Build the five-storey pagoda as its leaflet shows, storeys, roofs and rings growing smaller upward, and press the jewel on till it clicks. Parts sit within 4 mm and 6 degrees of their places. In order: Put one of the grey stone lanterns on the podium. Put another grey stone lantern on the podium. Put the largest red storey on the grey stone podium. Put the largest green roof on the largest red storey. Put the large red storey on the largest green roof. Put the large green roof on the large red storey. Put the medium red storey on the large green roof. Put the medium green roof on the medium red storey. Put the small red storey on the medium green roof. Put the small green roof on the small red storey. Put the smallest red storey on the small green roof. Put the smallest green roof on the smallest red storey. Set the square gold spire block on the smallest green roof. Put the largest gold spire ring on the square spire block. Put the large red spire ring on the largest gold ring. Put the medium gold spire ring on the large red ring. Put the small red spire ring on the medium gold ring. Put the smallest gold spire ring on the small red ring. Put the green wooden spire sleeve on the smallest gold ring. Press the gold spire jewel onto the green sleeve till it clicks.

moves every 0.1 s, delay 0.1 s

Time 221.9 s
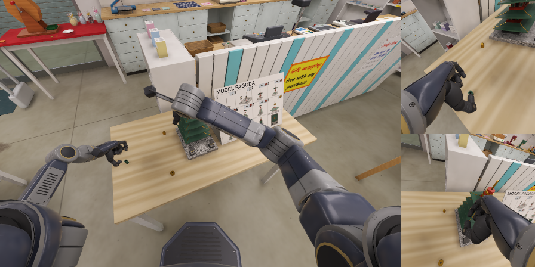C551 R474594357466594503510501599002t517535606i518560608m507543574r490540566l479539560e558580315 L405652338534594496487500401031t515484608i516421607m506457574r490460566l479461559e388599237

R511462536501489500500e504476508 L499506498
R513468538501490500500e503477507
R516476536500492501500e503481505
R519484531500494501500
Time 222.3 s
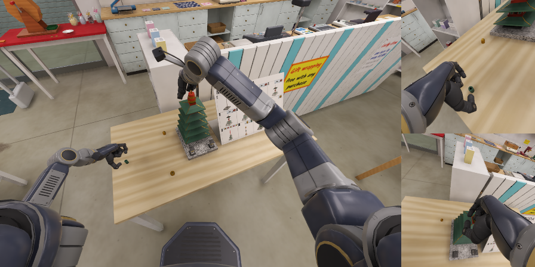C551 R479579373466594497494501600002t517535606i518560608m507543574r490540566l479539560e560570318 L405654338534594496487500401031t515484608i516421607m506457574r490460566l479461559e389599237

R521492522501495500500
R521497510501497500500
R515501502
R508505499500499500500
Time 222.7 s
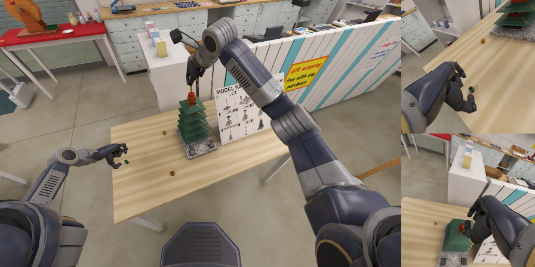C551 R486576381466594495487501599002t517535606i518560608m507543574r490540566l479539560e562569318 L405654338534594496487500401031t515484608i516421607m506457574r490460566l479461559e389599237

R503505498
hold
hold
hold
